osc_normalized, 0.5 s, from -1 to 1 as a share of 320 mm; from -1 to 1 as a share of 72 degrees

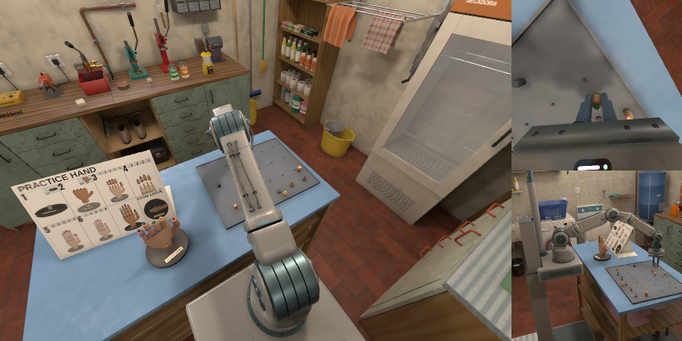R 710 -166 55, 0 -1 -100, 83 -55 1, 16. Base. Camera -8 109 776, 58 -35 -74, -51 -86 0

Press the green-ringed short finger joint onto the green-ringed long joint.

[-0.206, 0.290, 0.196, 0.003, -0.002, 0.172, 1.00, 0.000, 0.000, 0.000]
